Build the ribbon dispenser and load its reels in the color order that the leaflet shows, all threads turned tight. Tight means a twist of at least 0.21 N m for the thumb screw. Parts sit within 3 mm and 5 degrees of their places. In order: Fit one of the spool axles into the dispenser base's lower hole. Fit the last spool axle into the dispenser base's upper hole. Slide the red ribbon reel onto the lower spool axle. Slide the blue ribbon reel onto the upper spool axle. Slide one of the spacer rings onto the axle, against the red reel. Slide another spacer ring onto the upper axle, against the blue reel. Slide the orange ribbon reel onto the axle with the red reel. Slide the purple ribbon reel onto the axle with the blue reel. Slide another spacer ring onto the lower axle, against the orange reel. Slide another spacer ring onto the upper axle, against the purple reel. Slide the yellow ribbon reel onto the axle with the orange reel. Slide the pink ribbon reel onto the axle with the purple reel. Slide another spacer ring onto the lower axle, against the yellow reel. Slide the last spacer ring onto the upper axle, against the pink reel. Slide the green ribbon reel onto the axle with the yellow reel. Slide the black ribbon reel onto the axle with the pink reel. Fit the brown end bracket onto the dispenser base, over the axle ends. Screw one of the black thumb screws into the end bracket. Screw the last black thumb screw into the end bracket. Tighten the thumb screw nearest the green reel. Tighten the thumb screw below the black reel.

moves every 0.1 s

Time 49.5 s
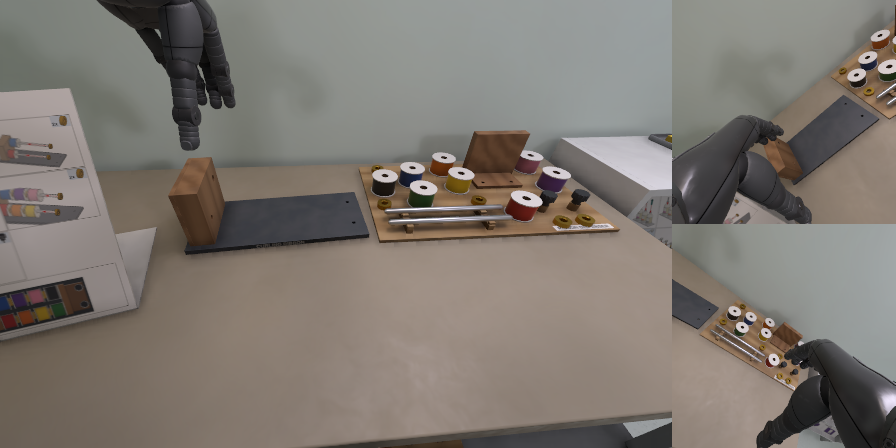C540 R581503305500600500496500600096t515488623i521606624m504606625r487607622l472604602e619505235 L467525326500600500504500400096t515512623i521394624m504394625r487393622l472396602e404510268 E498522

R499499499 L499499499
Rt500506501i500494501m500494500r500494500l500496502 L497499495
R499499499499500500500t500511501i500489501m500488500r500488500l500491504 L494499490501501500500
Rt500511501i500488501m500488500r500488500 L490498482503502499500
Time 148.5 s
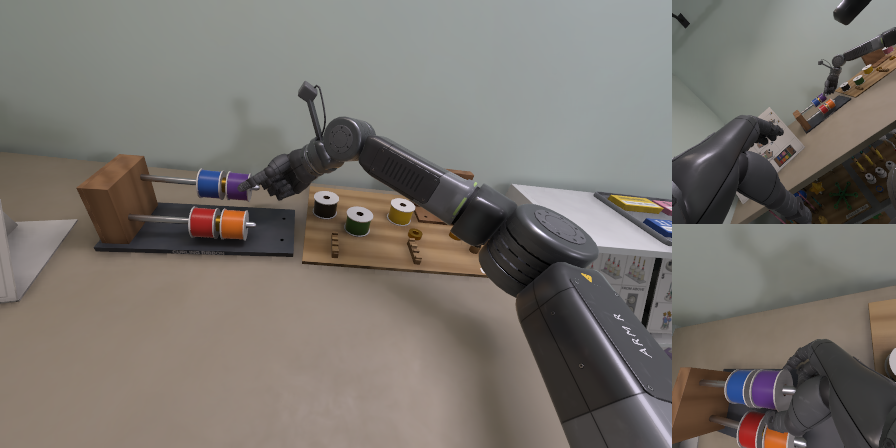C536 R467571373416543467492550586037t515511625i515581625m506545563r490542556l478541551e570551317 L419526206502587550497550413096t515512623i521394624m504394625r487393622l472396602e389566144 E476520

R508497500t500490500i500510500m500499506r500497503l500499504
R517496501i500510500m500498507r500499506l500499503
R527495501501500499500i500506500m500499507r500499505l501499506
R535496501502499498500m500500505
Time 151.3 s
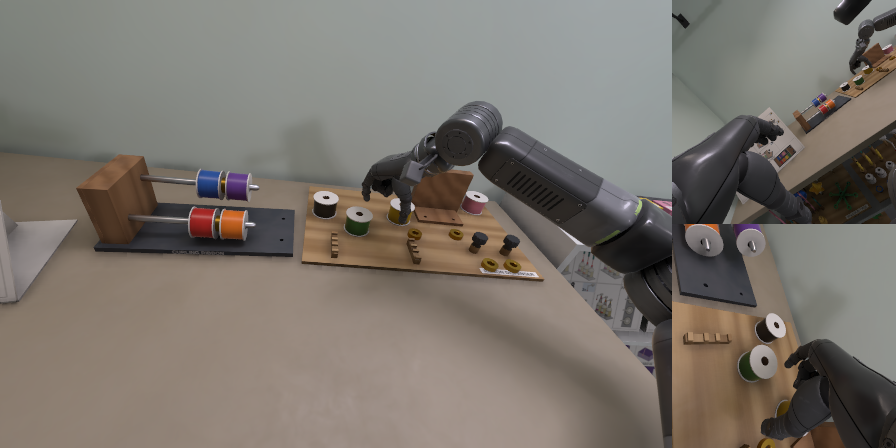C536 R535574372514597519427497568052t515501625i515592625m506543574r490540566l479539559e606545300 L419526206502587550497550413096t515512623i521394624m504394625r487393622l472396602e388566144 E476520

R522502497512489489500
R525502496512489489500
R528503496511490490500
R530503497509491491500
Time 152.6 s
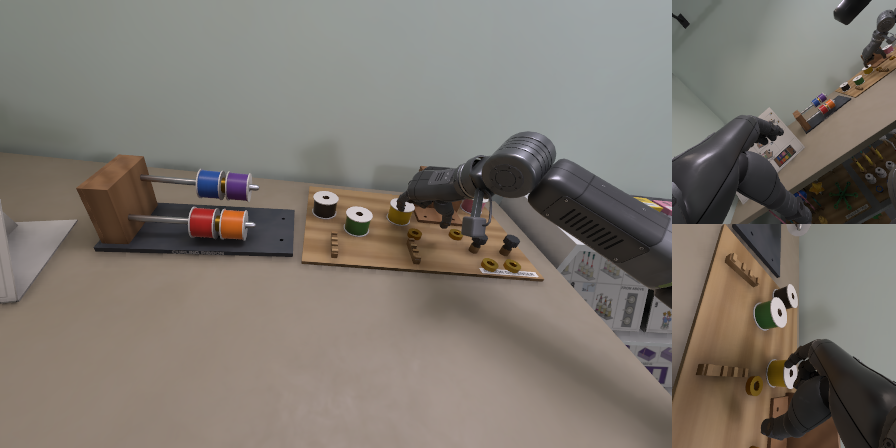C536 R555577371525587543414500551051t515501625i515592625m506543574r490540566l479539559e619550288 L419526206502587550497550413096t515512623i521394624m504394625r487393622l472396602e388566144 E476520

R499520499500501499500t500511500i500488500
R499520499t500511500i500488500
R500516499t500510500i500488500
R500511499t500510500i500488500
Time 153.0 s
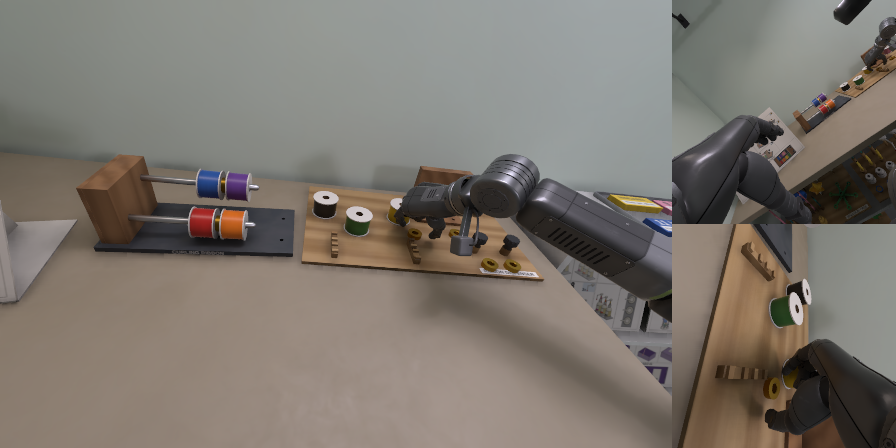C536 R555585371527587543415501552031t515514625i515577625m506543574r490540566l479539559e620552287 L419526206502587550497550413096t515512623i521394624m504394625r487393622l472396602e388566144 E476520

R500505499t500509500i500488500
Rt500509500i500494500
Rt500507500i500497500
Rt501504499i501493499m500500499
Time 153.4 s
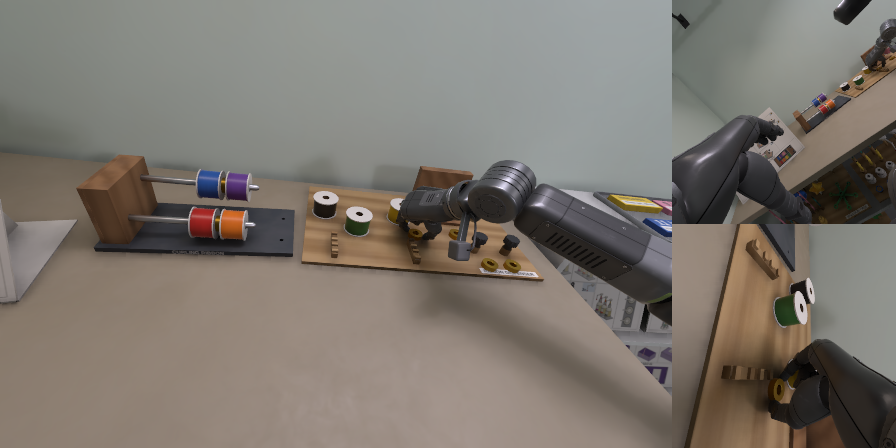C536 R555586371526587543415500552016t515524625i515567626m506543574r490540566l479539559e620552287 L419526206502587550497550413096t515512623i521394624m504394625r487393622l472396602e388566144 E476520

Rt501507498i502488497m500500497r500500497l500500497
R500498500t500504499i501491498l501500497
R500492500t501506499m500500497r500500497
R499483500t500506499i500495499m500500497r500500497l501501498
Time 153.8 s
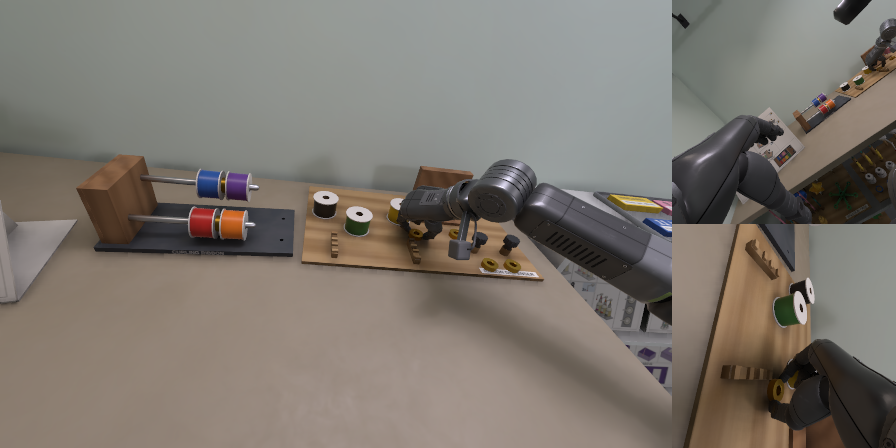C536 R555586371526587543415501552015t515524624i515564625m506543571r490540563l479539557e620552287 L419526206502587550497550413096t515512623i521394624m504394625r487393622l472396602e388566144 E476520

R497474499500501501500m500500497l500500498e497491503
R494469498498502503500m500500497r500501498l500501498
R488471497496504505500
R482477496493506508500
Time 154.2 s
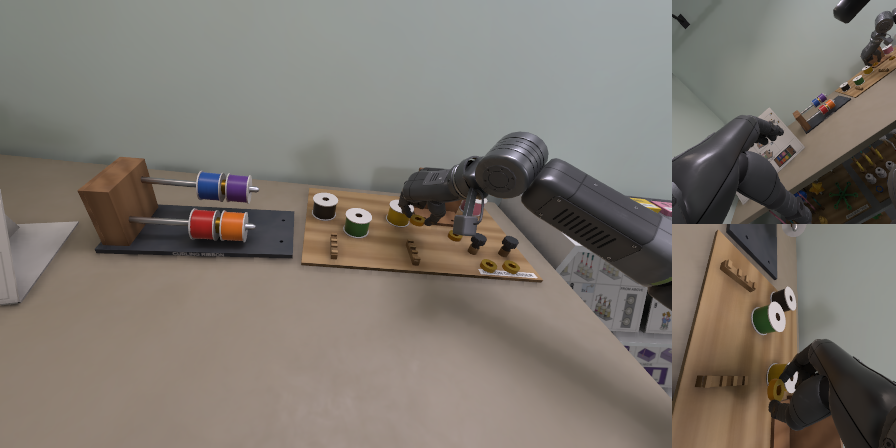C536 R552575371524589540416498554015t515524624i515565625m507544567r490541560l479540554e617549290 L419526206502587550497550413096t515512623i521394624m504394625r487393622l472396602e389567144 E476520

R478484496491508510500
R478489497490509512500
R479493497490510513500
R480495496490510513500
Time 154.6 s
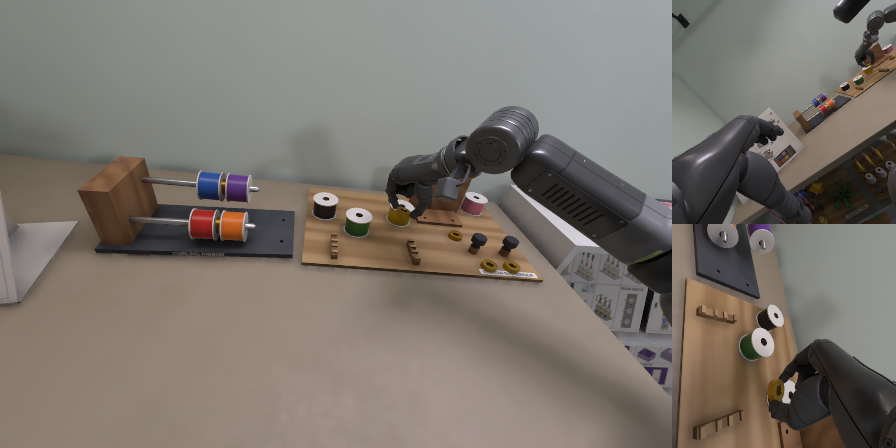C536 R542571369513596524424494565015t515524624i515565625m507543567r490541560l479541554e613547295 L419526206502587550497550413096t515512623i521394624m504394625r487393622l472396602e389567144 E476520

R480496496490509513500
R480497496490509513500
R480498496489510514500e494497505
R481498496489510514500
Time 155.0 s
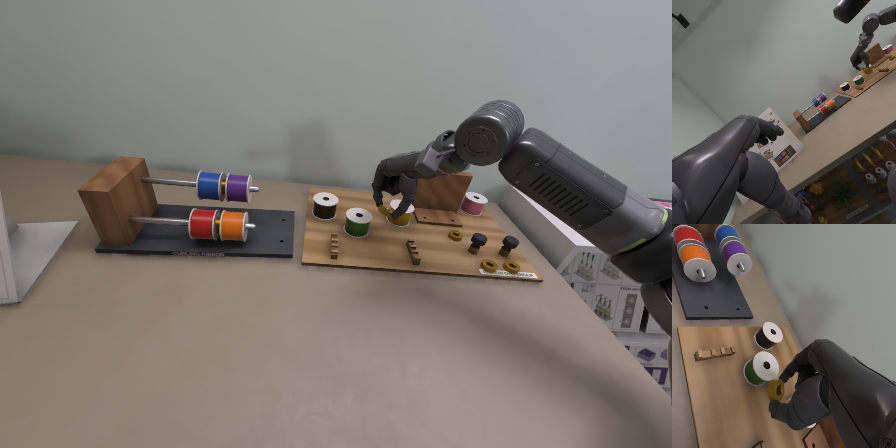C536 R533570367496600509435491576015t515524624i515565625m507543567r490541560l479541554e609546298 L419526206502587550497550413096t515512623i521394624m504394625r487393622l472396602e389567144 E476520

R480498496489510513500
R480499496490509513500
R481499496490509513500
R481500496490510513500
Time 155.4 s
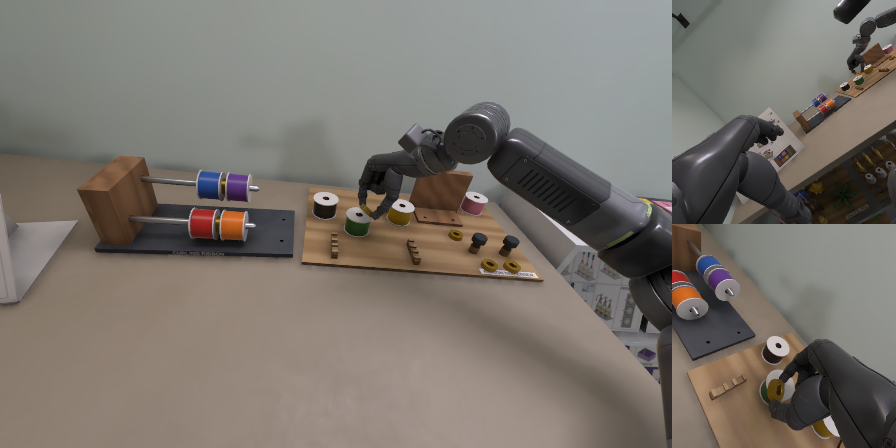C536 R524570365478597495448492585015t515524624i515565625m507543567r490541560l479541554e607546300 L419526206502587550497550413096t515512623i521394624m504394625r487393622l472396602e389567144 E476520

R480500495489510513500
R480500495489509514500
R481500496490509514500
R481500495490510513500
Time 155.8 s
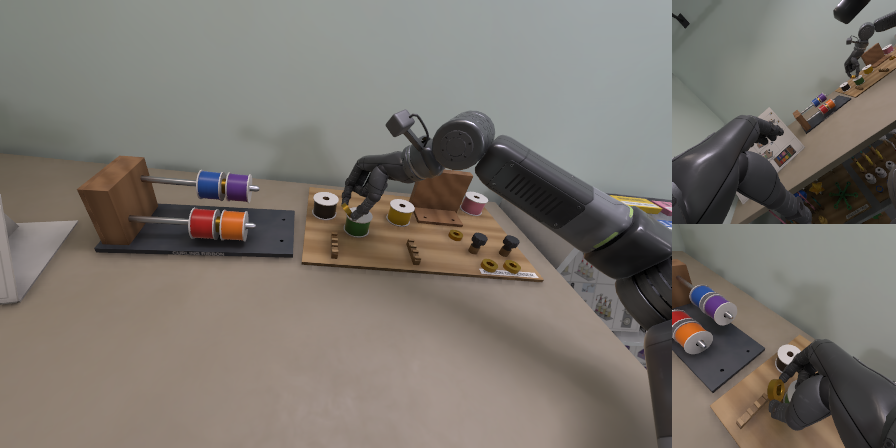C536 R515570363458590485462497592015t515524624i515565625m507543567r490541560l479541554e605548301 L419526206502587550497550413096t515512623i521394624m504394625r487393622l472396602e389567144 E476520

R480501495489510513500e498502502
R480502495489510513500e499501501
R481502495490509513500
R481502494490509513500
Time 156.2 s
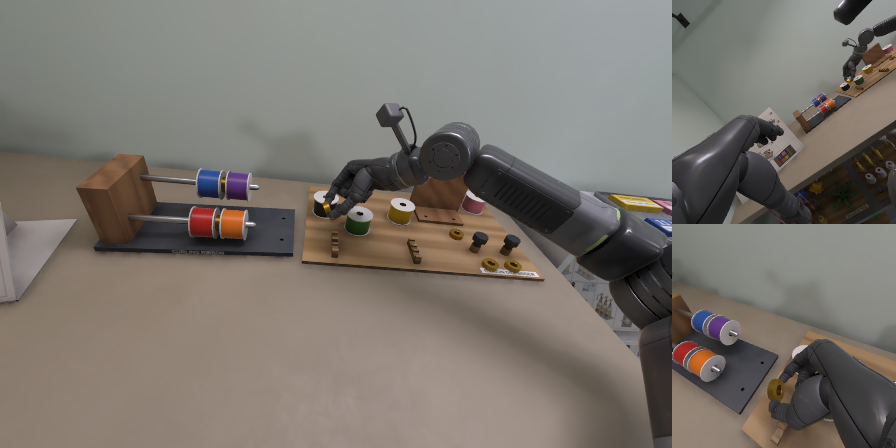C536 R506570361440578480475506597015t514524624i515565625m507543567r490541560l479541554e605549302 L419526206502587550497550413096t515512623i521394624m504394625r487393622l472396602e388566144 E476520

R481503494489510514500t502505499r499501499
R480504495489510514500
R478507494490509513500
R476510494490509512500
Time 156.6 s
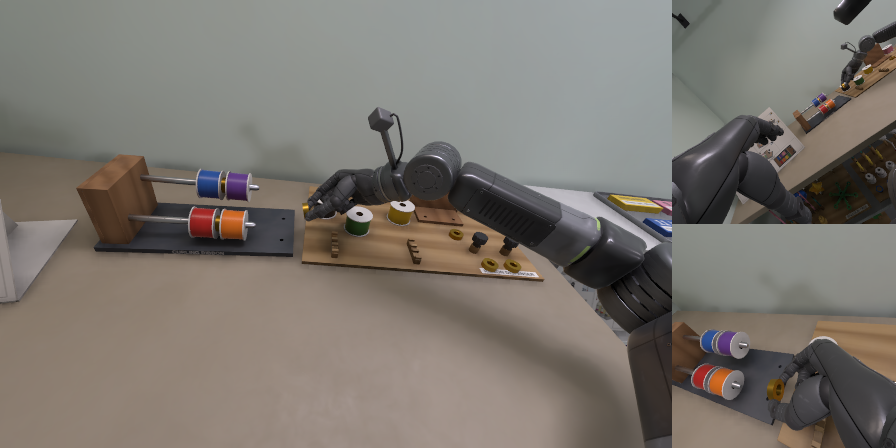C536 R497572359424561478486517597015t516524624i515565625m507543567r490541559l479541554e603552303 L419526206502587550497550413096t515512623i521394624m504394625r487393622l472396602e388566144 E476520

R473514493491508511500
R470517494493506509500
R472516495497504505500e484504510
R477512497499502502500t499505499
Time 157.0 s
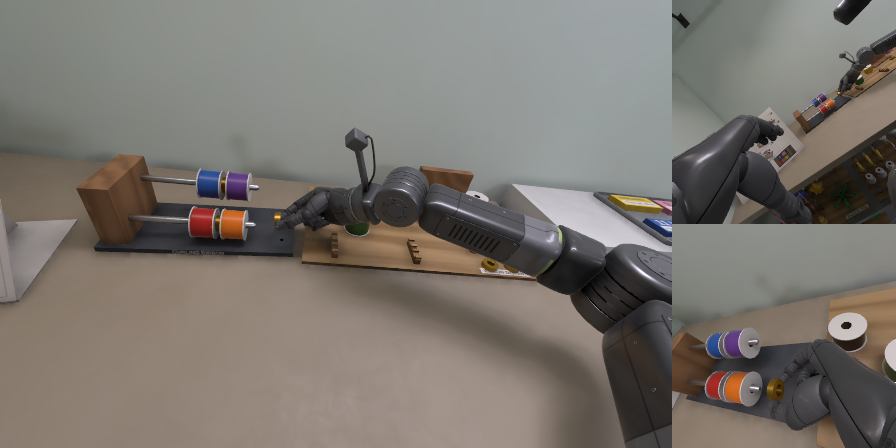C536 R484578357415549480492525596015t516524624i515565625m507543567r490541559l479541554e598555307 L419526206502587550497550413096t515512623i521394624m504394625r487393622l472396602e388566144 E476520

R488505498
R497501499
hold
hold
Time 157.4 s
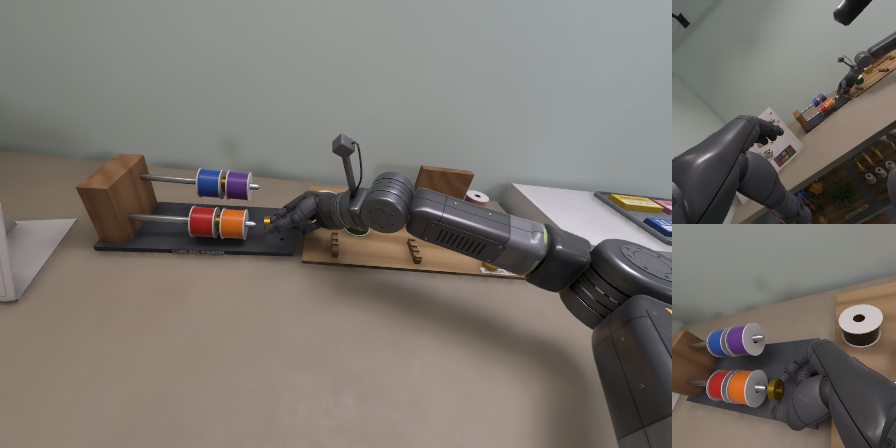C536 R481580356415548480492526596015t515524624i515565625m507543567r490541559l479541554e595555308 L419525205502587550497550413096t515512623i521394624m504394625r487393622l472396602e388566144 E476520

R496501500
R490503501
R488502500
R489500499
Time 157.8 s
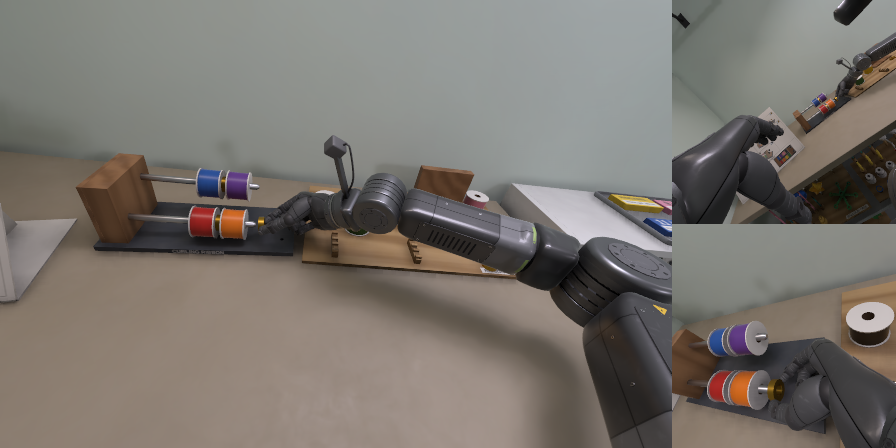C536 R478581357415549480492526596015t515524624i515565625m507543567r490541559l479541554e593555309 L419525206502587550497550413096t515512623i521394624m504394625r487393622l472396602e388566144 E476520

R488498498
R485498497
R484499497
R485499497
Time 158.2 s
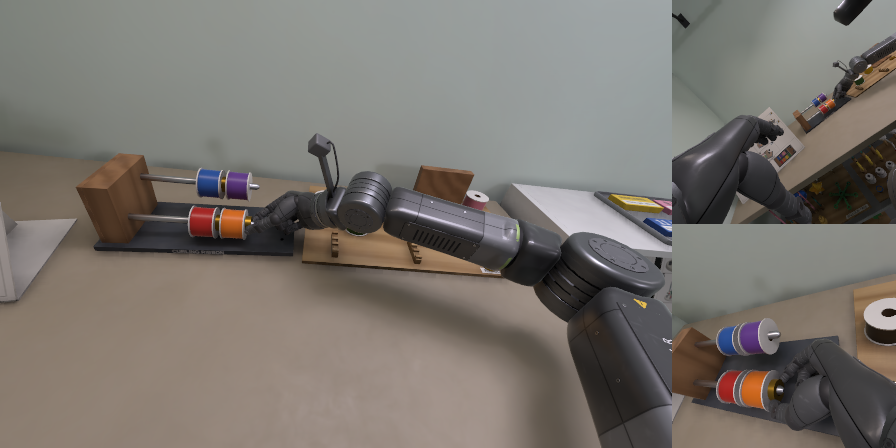C536 R472581356415549480492525596015t515524624i515565625m507543567r490541559l479541554e588556311 L419525206502587550497550413096t515512623i521394624m504394625r487393622l472396602e388566144 E476520

R491499498
hold
hold
Rt501504499i501496499
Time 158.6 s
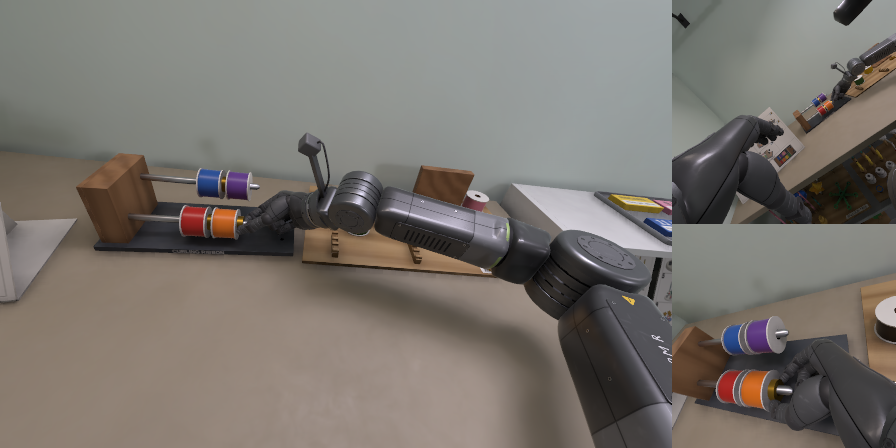C536 R469581356415549480492525596015t515524624i515565625m507543567r490541559l479541554e586556312 L419525205502587550497550413096t515512623i521394624m504394625r487393622l472396602e389566144 E476520

R501499500500499500500t500501500i500499500
Rt500499500i500501500
R501498499500500500500t500499500i500501500
R501498499t500498500i500502500
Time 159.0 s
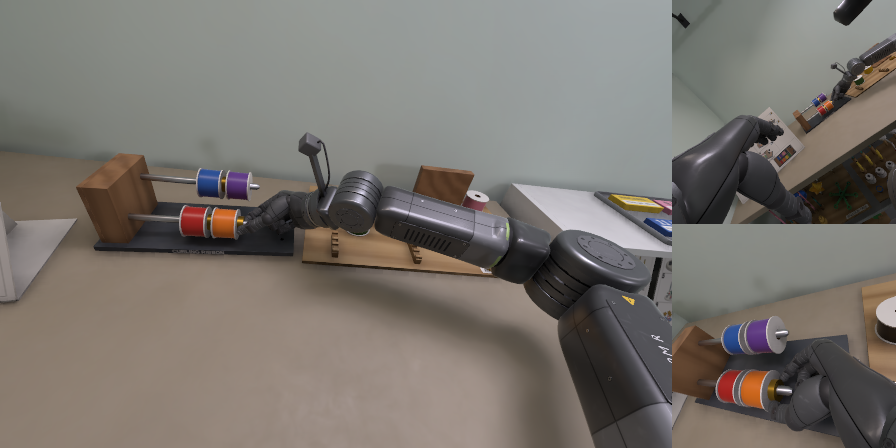C536 R469581356415549480492526596017t515523624i515566626m507543567r490541559l479541554e586556312 L419525205502587550497550413096t515512623i521394624m504394625r487393622l472396602e389566144 E476520

Rt500498500i500503500
R507498500t500495500i500507500m500500501r500500501l500500501
R515497501t500490500i500512500m500499503r500500502l500499502
R526494502t501485500i500516500m500500505r500500503l500499504e518495492
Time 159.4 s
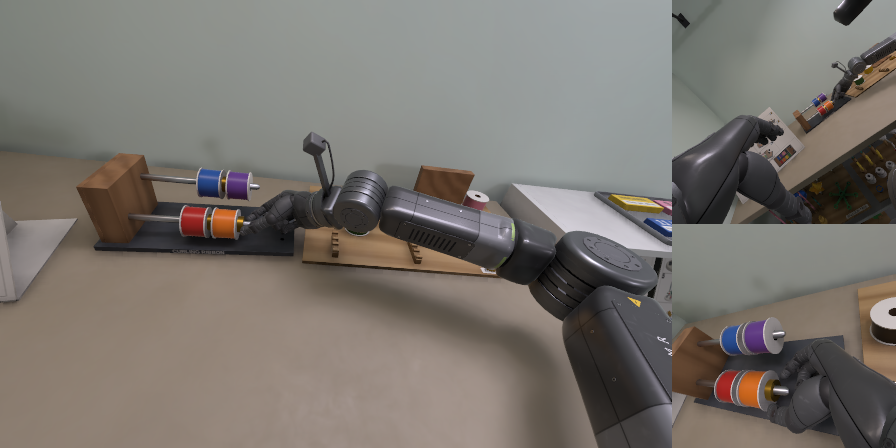C536 R472580356415549480492526596026t514517624i515574626m507543568r490541560l478540555e588556311 L419525205502587550497550413096t515512623i521394624m504394625r487393622l472396602e389566144 E476520

R533491503500501499500t501483500i500517500m500500505r500501503l501498503e524492489
R541484504500502495500t500488500i500513500m500501504r500500502l501499503
R546479506499502490500t500495500r500500502
R546477507499503486500
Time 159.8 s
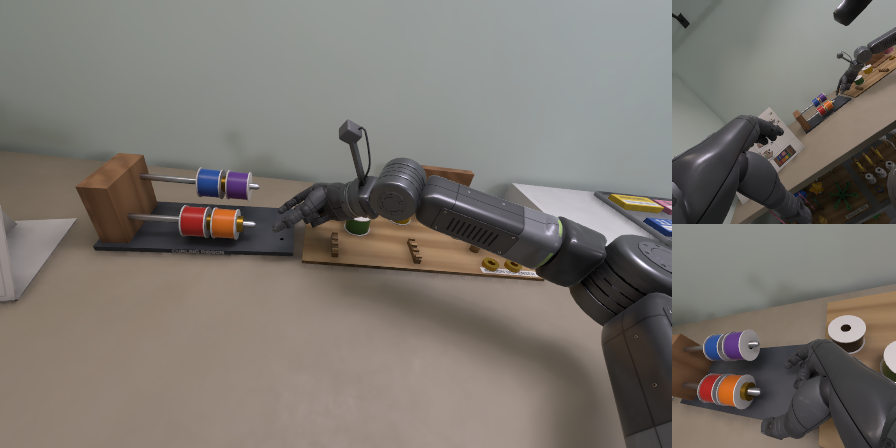C536 R488575358418554482496526596051t515501624i515591626m507544574r490541564l479539559e598551306 L419525205502587550497550413096t515512623i521394624m504394625r487393622l472396602e388566144 E476520

R543482507498503482500r500500502
R540487507498504480500r500499501
R538490507498504480500r500499501e501482497
R538493507499504480500r500499501e501484497
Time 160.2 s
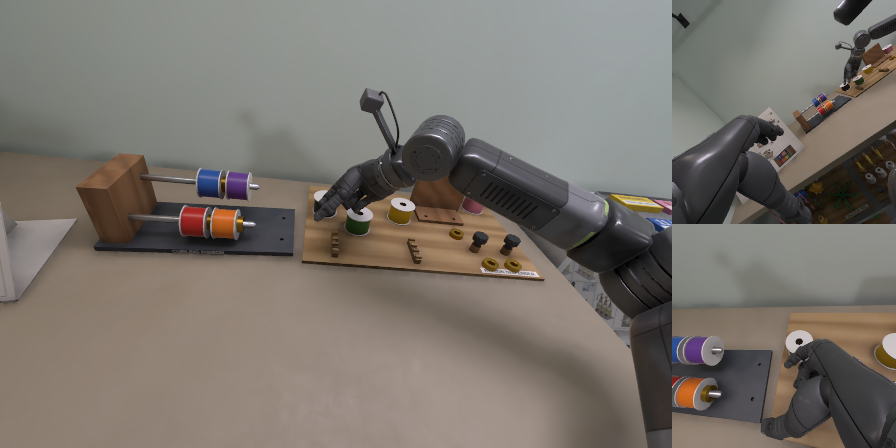C536 R505570361434573484509528595051t515501624i515592626m507544574r490541565l479539559e601545304 L419526206502587550497550413096t515512623i521394624m504394625r487393622l472396602e388566144 E476520

R538493507499504480500e498485499
R538496507499505480500e497488500
R538496508499505480500e496486500
R538497508499505480500e495489501
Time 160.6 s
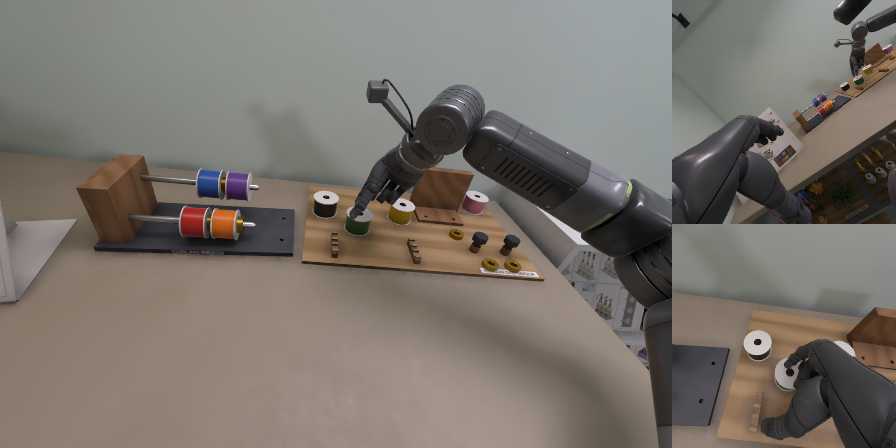C536 R522569364456589486522526594051t515501624i515592626m507544574r490540566l479539559e601540303 L419526206502587550497550413096t515512623i521394624m504394625r487393622l472396602e388566144 E476520

R538497507498504479500e495490501
R537498507498504480500e495491501
R537498508499504480500
R537498508499505480500
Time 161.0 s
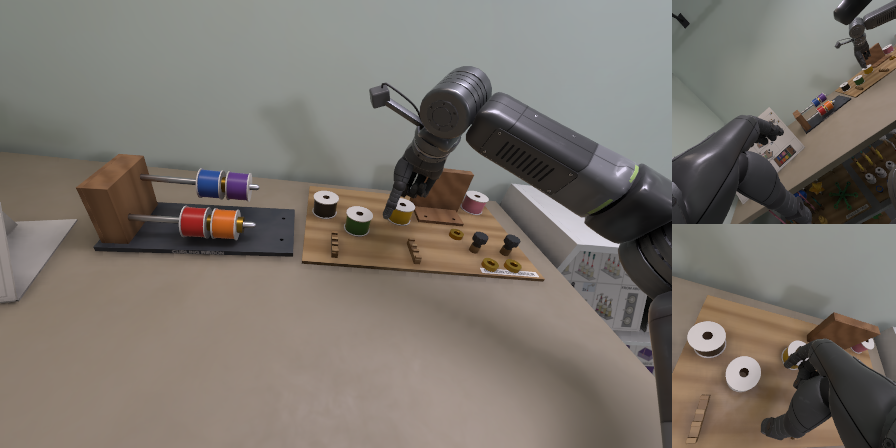C536 R538569367481597486535520592051t515501624i515592626m507544574r490540566l479539559e599536303 L419526206502587550497550413096t515512623i521394624m504394625r487393622l472396602e388566144 E476520

R538499507499505480500
R538500507499505480500
R538501507499504480500
R539503508498504480500e496496502
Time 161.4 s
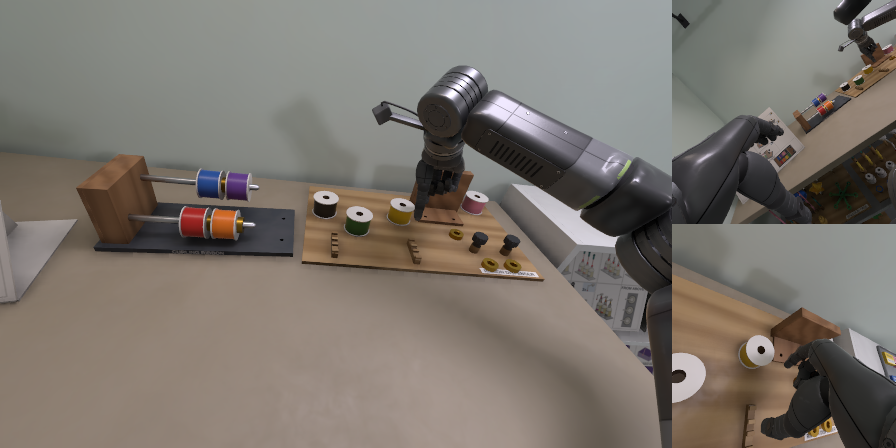C536 R555570371508598484545511589051t515501624i515592626m507544574r490540566l479539559e598535304 L419526206502587550497550413096t515512623i521394624m504394625r487393622l472396602e388566144 E476520

R541505508498504481500e498497501
R542507508499504484500e503501499
R541510508500503488500e508504496
R534510506500501493500
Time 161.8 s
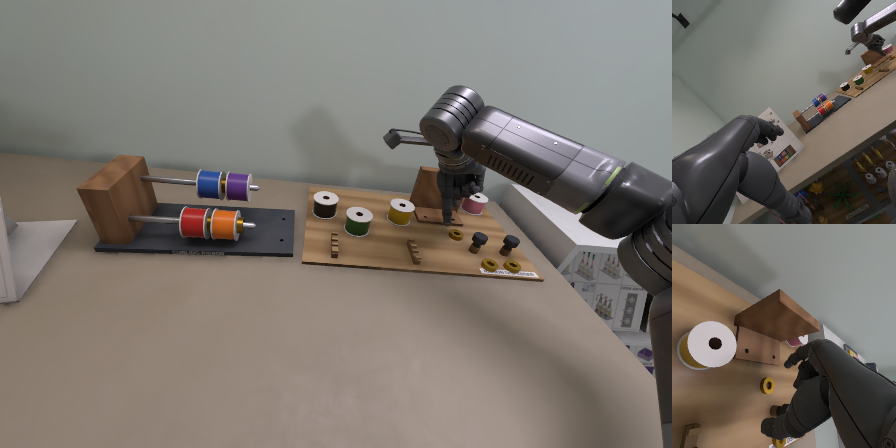C536 R573573374529594481551502586051t515501624i515592626m507544574r490540566l479539559e599535303 L419526206502587550497550413096t515512623i521394624m504394625r487393622l472396602e389566144 E476520

R526508504500500496500
R514505501
R505502500
hold
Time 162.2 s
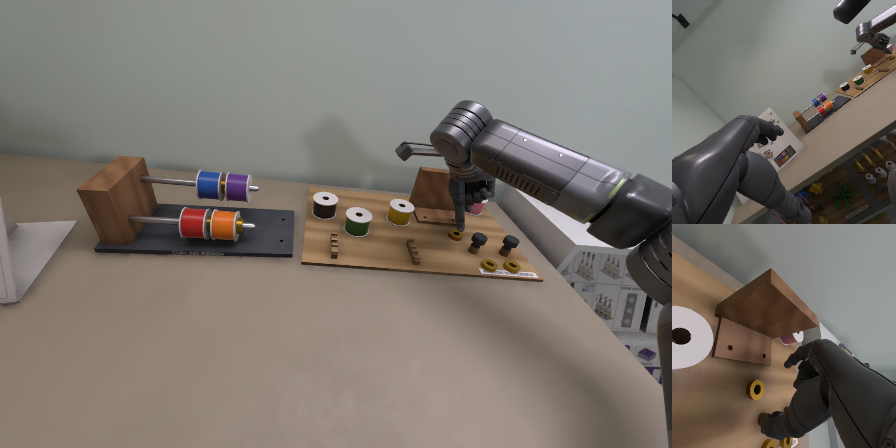C536 R579576376532593481551500586051t515501624i515592626m507544574r490540566l479539559e601537302 L419526206502587550497550413096t515512623i521394624m504394625r487393622l472396602e388567144 E476520

hold
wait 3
R499498499
hold
hold
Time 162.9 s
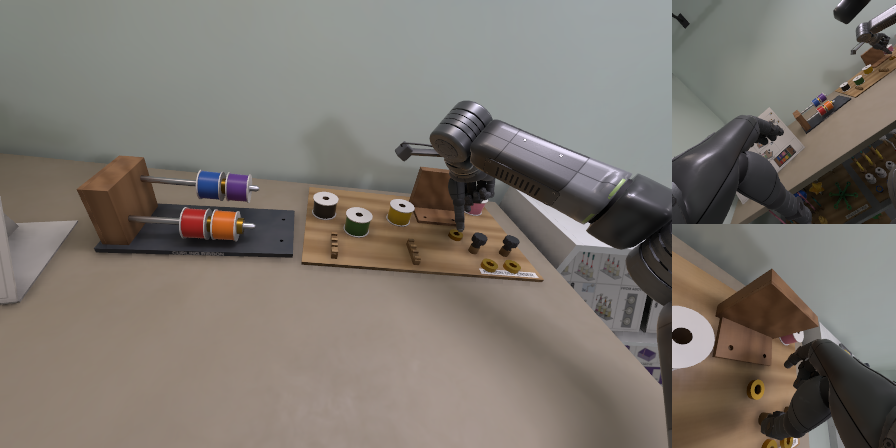C536 R579576376532593481551500586051t515501624i515592626m507544574r490540566l479539559e601537302 L419526206502587550497550413096t515512623i521394624m504394625r487393622l472396602e389567144 E476520

hold
R500507499t500505500i500496500
R500516499t500511500i500490500
R501521499t500512500i500490500
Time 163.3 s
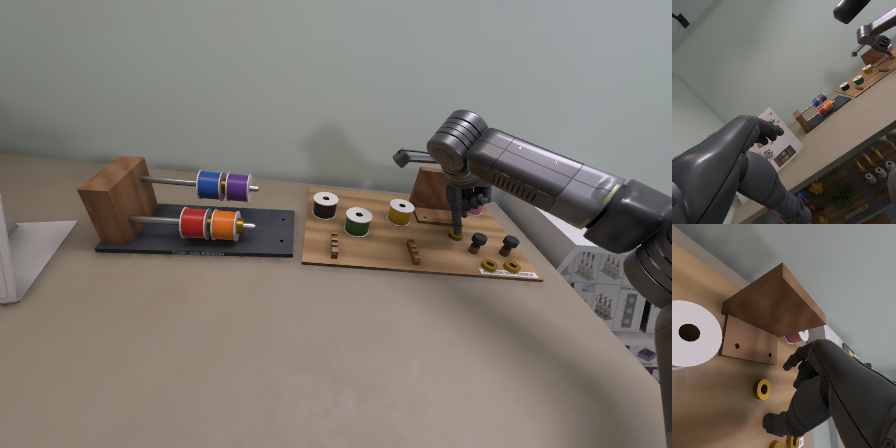C536 R579579376532593481551500586044t515506625i515587626m507544574r490540566l479539559e601538302 L419526206502587550497550413096t515512623i521394624m504394625r487393622l472396602e389567144 E476520

R501520499t500511500i500490500
R500517499501500501500t500510500i500489500
R500511499t500509500i500488500
R500505499t500509500i500487500
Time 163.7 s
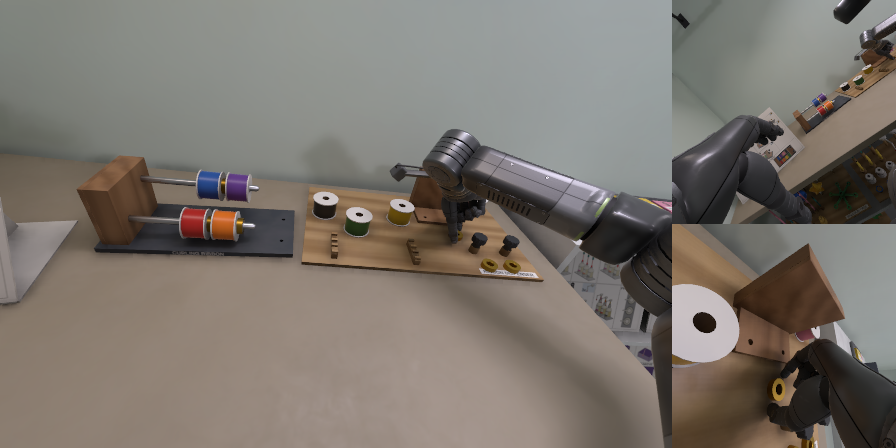C536 R579587375532593481551500586021t515521625i515571626m507544574r490540566l479539559e602541302 L419526206502587550497550413096t515512623i521394624m504394625r487393622l472396602e389567144 E476520

Rt500509500i500493500
R500500499t500501500i500496499
Rt501505499i501491498m500500499r500500499l500501499
Rt501509498i502487497m500500497r500500497l500500497
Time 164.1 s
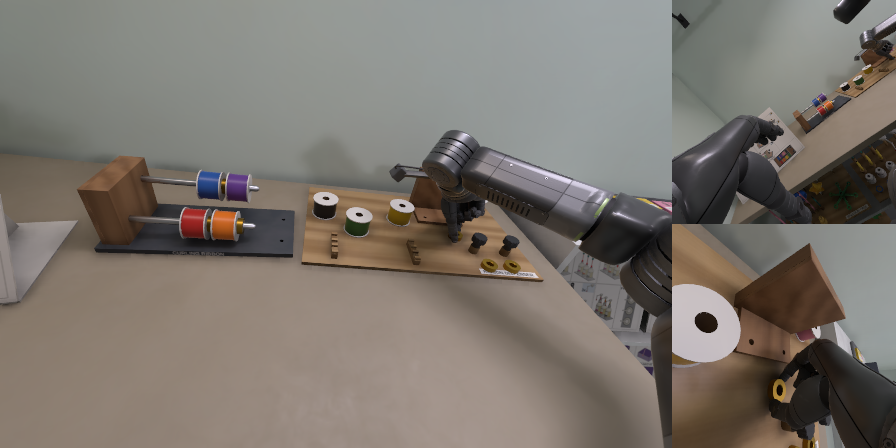C536 R579587376532593481551500586014t514525624i515565625m507544573r490540566l479539559e602541302 L419526206502587550497550413096t515512623i521394624m504394625r487393622l472396602e389567144 E476520

R500498499t502511497i502487497l501500497
R500492499t502512497i502488497m500500497r500500497l501500497
R499484499t501510497i501490497m500500497r500500497l501501497
R493478499t500507499i500493499m500500497e495489501
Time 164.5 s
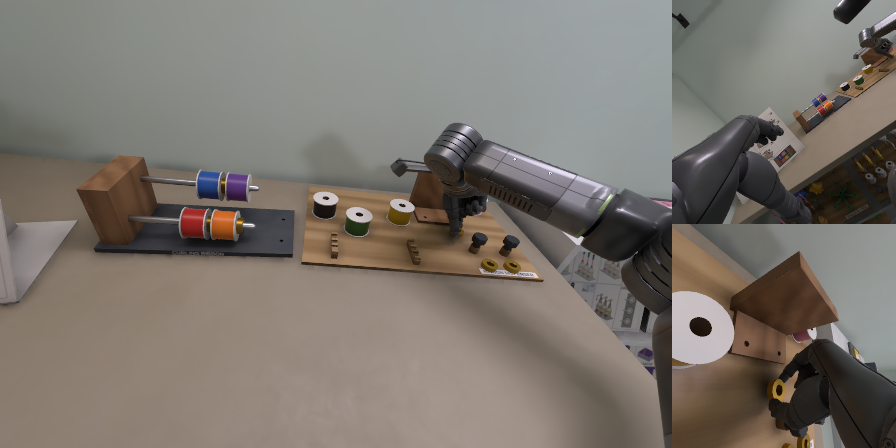C536 R579583375532593481551500586014t515525624i515564625m507544569r490540561l479540555e602540302 L419526206502587550497550413096t515512623i521394624m504394625r487393622l472396602e389567144 E476520

R484477499500500502500t500505499i500494499m500500497r500500497l500501498e490488504
R473479499500499506500m500500497r500501498e488489505
R466483499501498510500
R463486498502497514500r500502500
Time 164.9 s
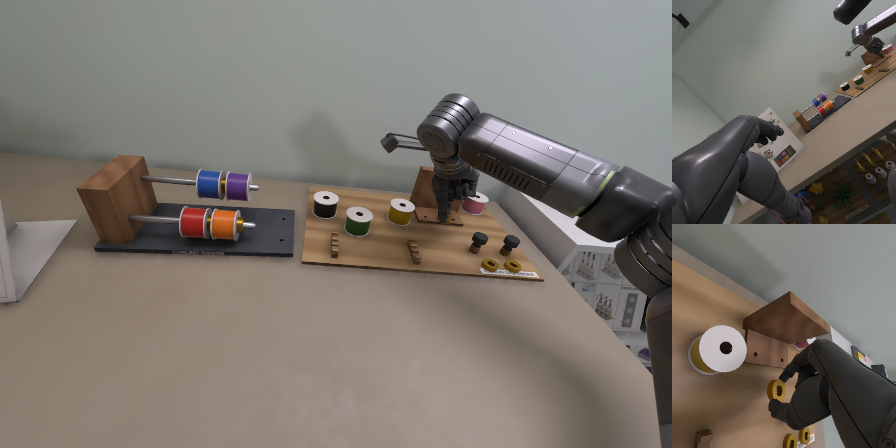C536 R569576375525595482550503587014t515525624i515565626m507544566r490541559l479540553e598536304 L419526206502587550497550413096t515512623i521394624m504394625r487393622l472396602e389566144 E476520

R465490498502497518500
R467491499502497520500
R469493499502496520500t500506499i501493498m500500501
R470494498502496520500i501494498
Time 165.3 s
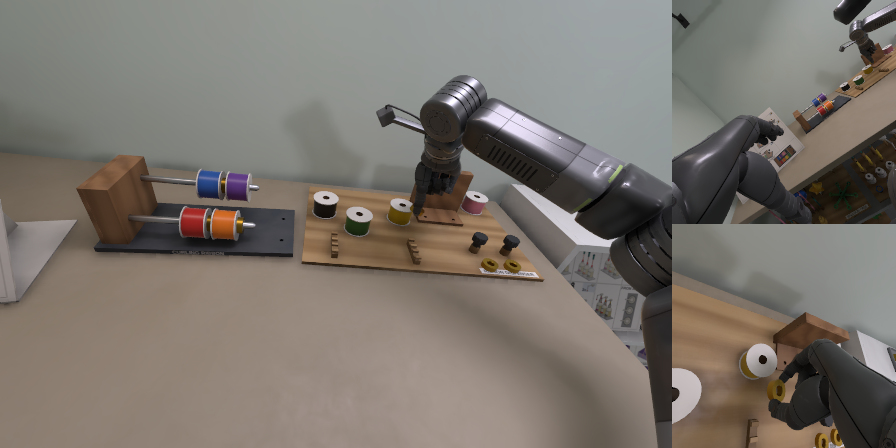C536 R552573375497599486542514590014t515525624i515564626m507544566r490542559l479540553e598536304 L419526206502587550497550413096t515512623i521394624m504394625r487393622l472396602e389566144 E476520

R470494498501496520500
R470494499502497520500e504502498
R470495499502497520500
R470495498502496521500t500507499i501493499
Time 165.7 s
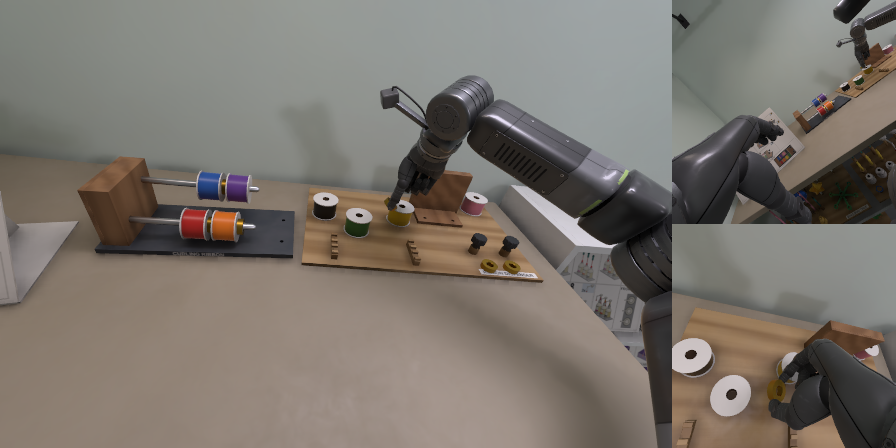C536 R538571375469594488532523592014t515525624i515565625m507544567r490542559l479540553e599538304 L419526206502587550497550413096t515512623i521394624m504394625r487393622l472396602e389567144 E476520

R469497499502496520500t500509498i501492498m500500499r500500499
R469497500502497520500t500510498i501490498m500501498r499500498l500501499
R469496499502497520500t500508499i501491498
R470496498502496520500t501509498i502490497m500501498r500501498l500501499
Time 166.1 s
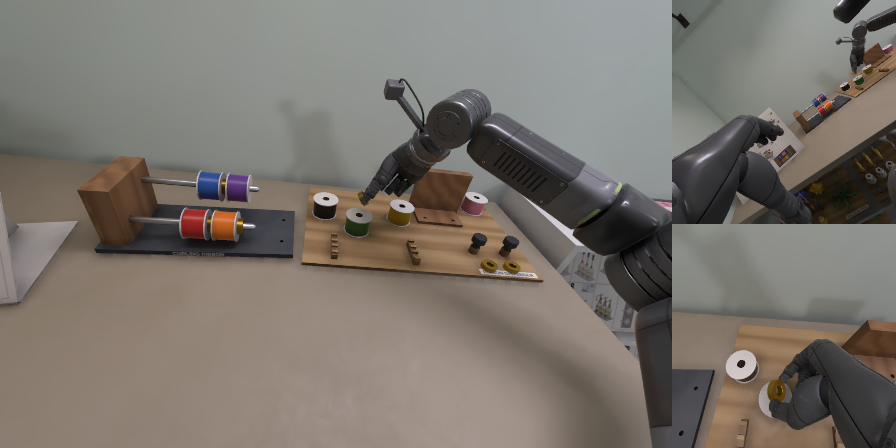C536 R524569375445583488521528594014t514525624i515564626m507545565r490542558l478541552e600543304 L419526206502587550497550413096t515512623i521394624m504394625r487393622l472396602e389567144 E476520

R470497498502496520500t501510498i502489497r500501498l500500499
R469498499502496520500m500500498l500500499
R469498499502497520500t501513497i501489497e501511501
R468498499502497520500e499510502
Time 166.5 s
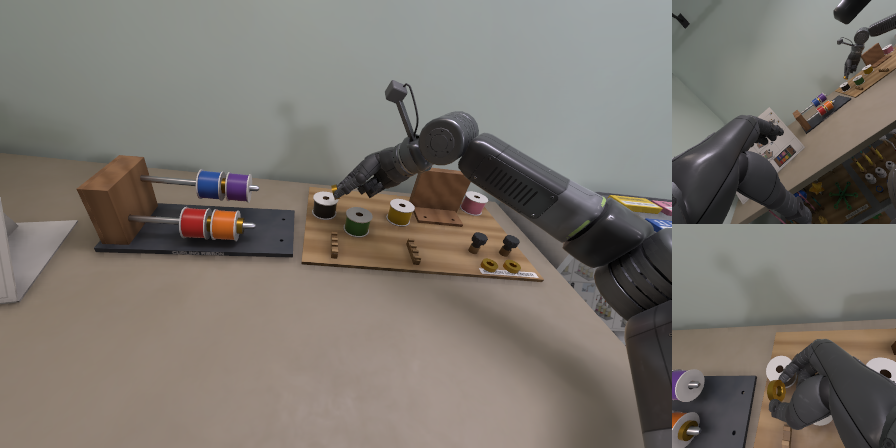C536 R510568375425564486508529595014t515525624i515564626m507545563r490543556l478541551e601547304 L419526206502587550497550413096t515512623i521394624m504394625r487393622l472396602e389566144 E476520

R468498499502496520500e497512503
R464498499502496520500
R461499499502497519500
R457502498501498516500
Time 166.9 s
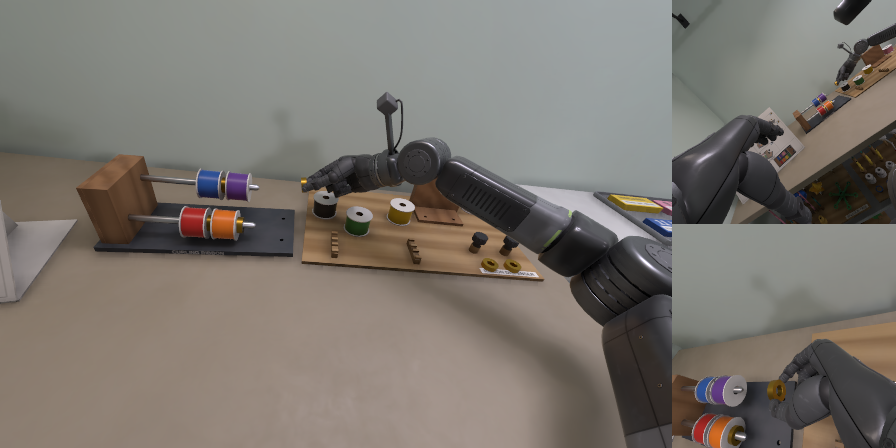C536 R494567375411542484495527596014t515525624i515564626m507545563r490543556l478541551e597552307 L419526206502587550497550413096t515512623i521394624m504394625r487393622l472396602e388566144 E476520

R458504498501498511500
R465507498
R475507498t502510498i502490497
R487505498t501509498i501491497e492498503
